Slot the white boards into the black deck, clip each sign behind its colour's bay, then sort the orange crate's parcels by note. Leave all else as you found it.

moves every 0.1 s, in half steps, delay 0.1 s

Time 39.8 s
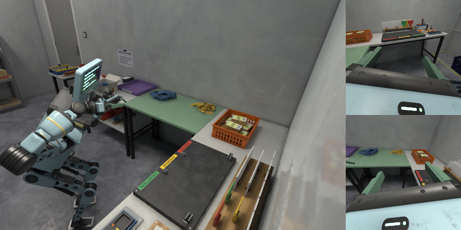C529 R425623498571517568570469435110e353636394 L398680611565508425426528439110e319739642

hold
R500496500 L500496500
R498486499e501490498 L500486500e488482508
R497474500e503478497 L498474499e481464511
R497462500e501464498 L498464499e481452511
R498454499500500500500e497456500 L500454500e487448513
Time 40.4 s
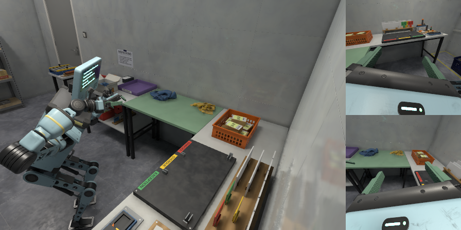C529 R425617497571517568570469435110e353632394 L398675611565507425426528439110e317733644

R498446499e496452502 L499446502501500498500e491442518
R500452500e497454500 L499452502e492448514
R500458500e497456500 L500458500e492454507
R500456500e497456500 L501456498e495454506
R500456500e496456502 L500454500e494452508
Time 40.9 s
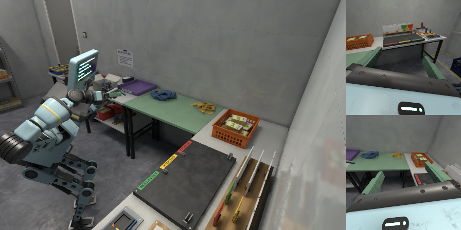C529 R424604497571517568570469435110e352619395 L398661611565507425426529439110e315718648

R500460500e494458501 L500460500e493456505
R500460500e497458500 L500462500e495458503
R500458500501500498500e497458500 L500458500e495456503
R500458500e494456501 L500458500e495454503
R500460500e494456501 L500460500e493456502
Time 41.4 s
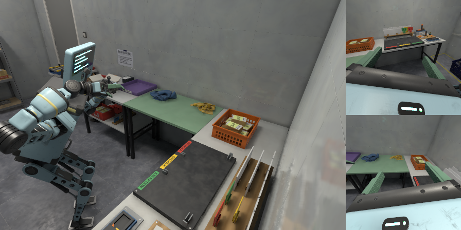C529 R424593497571516569569468435110e351607395 L398650611565507425426529439110e314706649

R500460500e496454502 L500458500e493456502
R500458500e496452502 L500456500e492452504
R501456498e496450502 L500456500e491450505
R503460500e496452502 L500462500e489452501
R502470501499500502500e497452500 L502470501e485456496
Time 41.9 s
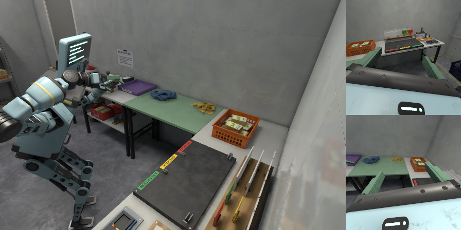C529 R424581497571516568569468435110e350595395 L398639611565507425426529439110e312693650

R503484503e498466499 L502484501499500502500e484468495
R504498501 L502498501e487484500
hold
hold
hold
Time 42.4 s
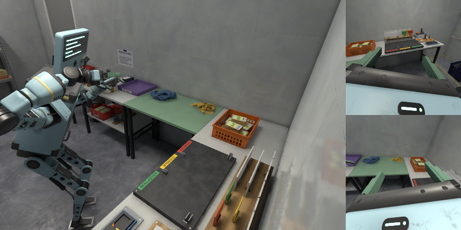C529 R425580498571517568570469435110e350590395 L398637611565508425426528439110e309689649

hold
hold
B504501495
B510503488
B516505479
B523507472
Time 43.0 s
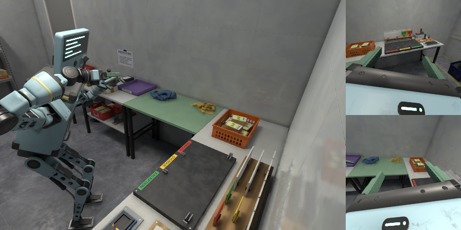C529 R426579496573517567568468434110e349590396 L402637610564508423425528440110e317689652

B529508464
B535509457
L503500500 B541510449
B546512443
B551513437
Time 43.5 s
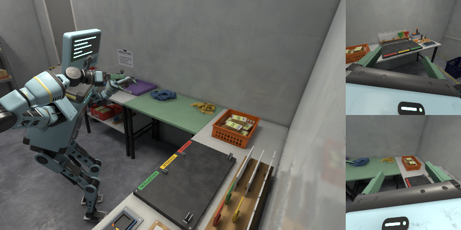C529 R437579487582517554557468424110e344590400 L431637604551507414416528453110e357689658

B554513433
B558514428
B561514424
B564515421
B566515418
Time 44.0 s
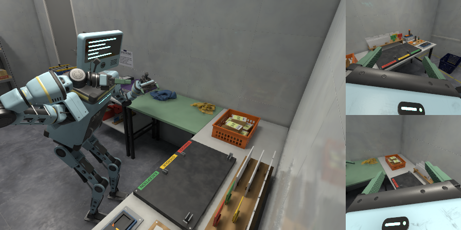C529 R452579468594517531535468412110e339590409 L477637582526507404407528477110e421689654

B567515417
B567515417
B567516417
B567516417
B566515419
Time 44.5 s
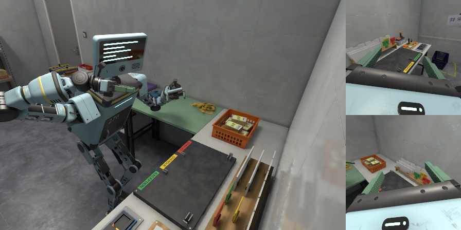C529 R463579439599517497503468405110e337590421 L525637538492507401405528510110e490689628

B563514423
B560514426
B556513430
B554513433
B549512439
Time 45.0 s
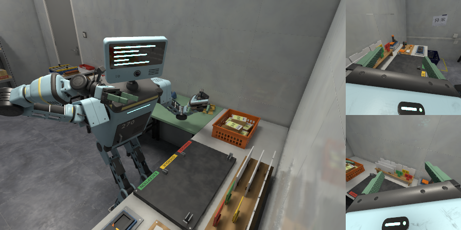C529 R464579416595517473479468407110e337590431 L549637496467507406410528533110e541689589

B544512445
B538510452
B532509459
B527507467
B521506474
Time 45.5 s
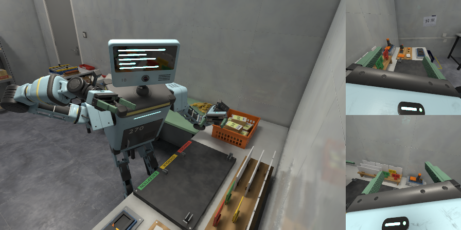C529 R461580400588517456462469413110e339590437 L559637463450508413418528550110e568689557

B514504482
B508503490
hold
hold
hold
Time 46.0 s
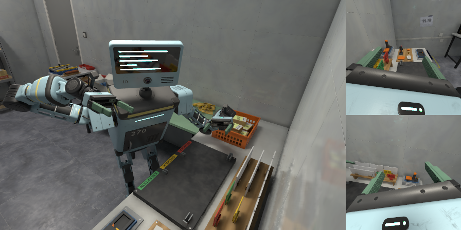C529 R460580396586517452458469415110e340590438 L561637454447508416420528553110e572689550

hold
hold
L512508489507498498460
L526516474516498493460
L548530454527496486460
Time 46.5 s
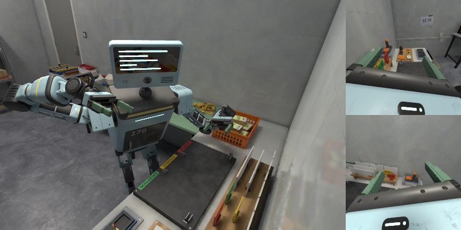C529 R460580396586517452458469415110e340590438 L562638453447511416420527554095e576686550

L567542436538494482460
L578548429543492478467
L582548430544490477500e557424436
L581546432544490477500e540446412
L579546430546490478500e529452397
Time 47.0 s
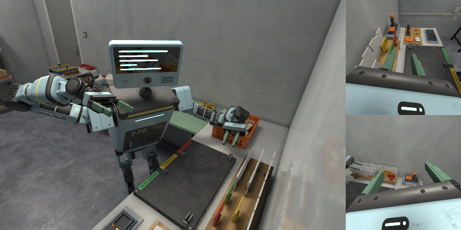C529 R460579396586517451458468415110e340590438 L581650436457549424421521558040e592666536

L581546429547490476500e519450387
L586548425549490475500
L586548425549490475500
L580542433544492477500
L568534442539492477500
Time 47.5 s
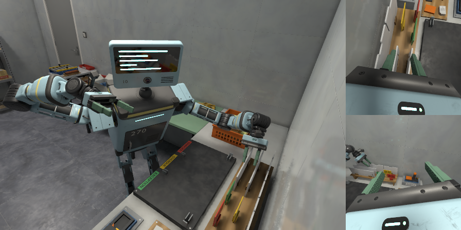C529 R460580396586517451458468415110e340590439 L604663418476584451420511559040e593651505

L550524458529494483500
L530514473519496489500
L514506486508498493500
L504502495
hold
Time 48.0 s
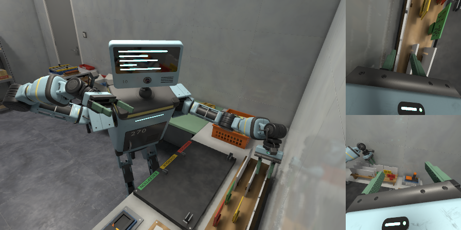C529 R460580396586517452458468415110e340590438 L614667410487594468419508558040e590643492

hold
L499512494
L498524490
L495540483
L495550481
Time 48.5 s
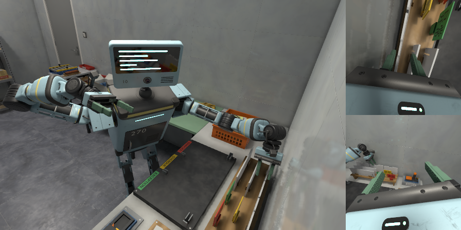C529 R460580396586517452458469415110e340590438 L613671408487594468419509558040e589645491

L494556479
L495552481
L495542483
L497530487
L499516494
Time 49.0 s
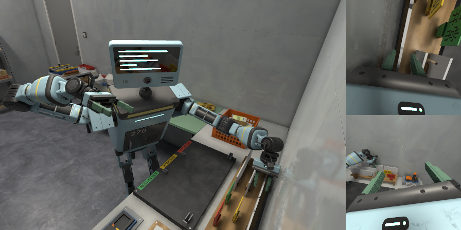C529 R460580396586517452458469415110e340590438 L612684404487594468419509558040e586649488

hold
hold
L500500500500500500460
hold
hold
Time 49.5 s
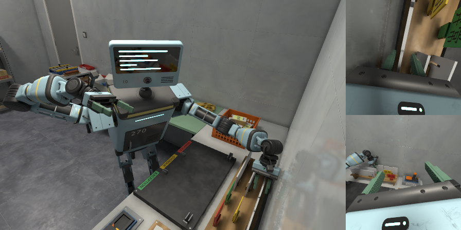C529 R460579396586517452458468415110e340590438 L612685403487594468419509558026e586650488

hold
hold
hold
L501496498
L500486500
L499470502
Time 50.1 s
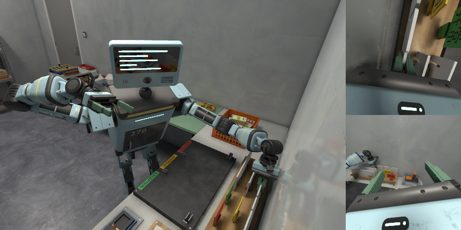C529 R460580396586517452458469415110e340590438 L612685403487594468419508558006e586649488

L497444503
L493420505
L492406507
L489406507
L483414512e501470496
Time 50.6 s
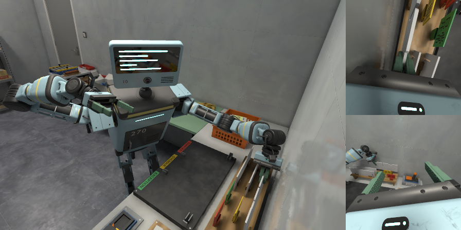C529 R460579396586517452458469415110e340590438 L611667404487594468419509558006e588640487

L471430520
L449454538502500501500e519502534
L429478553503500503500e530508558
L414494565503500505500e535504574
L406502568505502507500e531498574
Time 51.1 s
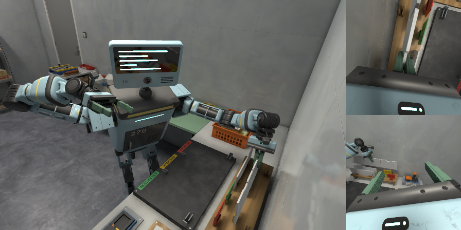C529 R460580396586517452458469415110e340590438 L598653413487594468418508557006e593639498

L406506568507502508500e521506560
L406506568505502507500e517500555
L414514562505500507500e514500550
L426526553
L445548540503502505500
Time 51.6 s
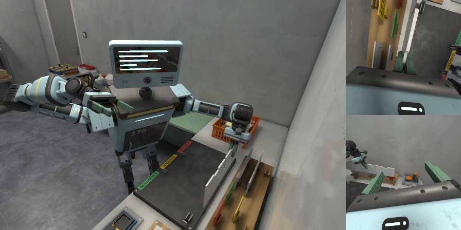C529 R460579396586517452458469415110e340590438 L574655430482594472418502557006e597640513

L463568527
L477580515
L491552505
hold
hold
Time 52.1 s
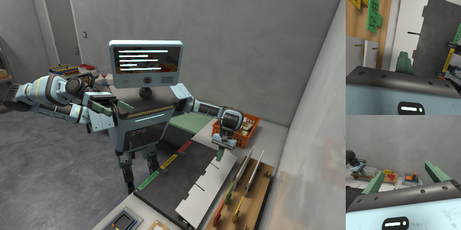C529 R460580396586517452458469415110e340590438 L566670435481594473419500558000e597647519

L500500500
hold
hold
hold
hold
